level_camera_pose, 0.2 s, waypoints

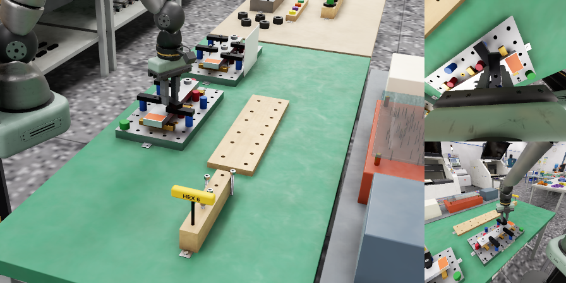R -95 630 1320, 0 100 -1, -72 -1 -70, 23. Base. Camera 1547, 1 50 87, 100 -3 0
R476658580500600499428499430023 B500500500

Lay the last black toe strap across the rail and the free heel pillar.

R484657592500600500445500416000
